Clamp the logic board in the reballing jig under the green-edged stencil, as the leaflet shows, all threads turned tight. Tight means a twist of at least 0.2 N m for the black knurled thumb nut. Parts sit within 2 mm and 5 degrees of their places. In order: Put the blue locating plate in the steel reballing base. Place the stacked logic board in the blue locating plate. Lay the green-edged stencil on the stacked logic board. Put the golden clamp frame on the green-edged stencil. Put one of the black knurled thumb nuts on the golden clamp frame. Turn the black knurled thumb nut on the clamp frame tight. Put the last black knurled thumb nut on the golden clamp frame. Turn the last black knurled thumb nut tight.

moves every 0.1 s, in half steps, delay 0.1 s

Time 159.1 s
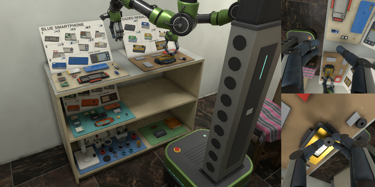C532 R553639613505600499599495488020t500481645i512518646m488518647e635559561 L465591547500600500447501585039t500528645i512472647m488472646e549560495

R503496497500366500500t500497500i500503500m500504500
R500496497499350501500
R500496497500342503500
R500496497497340503500
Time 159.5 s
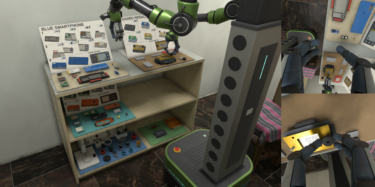C532 R553639613505600503585494553026t500478645i512521646m488521647e628557568 L465591547500600499447501585039t500528645i512472647m488472646e549560495

R502496496497340500500i500501500m500501500
R503496497497340500500t500499500
R503498497499340499500i500501500
R504498499497340497500i500501500
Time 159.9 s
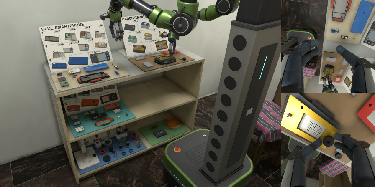C532 R553639613500600506512494599027t500477645i512521647m488522647e617552576 L465591547500600499447501585039t500528645i512472647m488472646e549560495

R506496497499340496500
R506496497499340496500
R506496497500340497500
R506498500500340497500
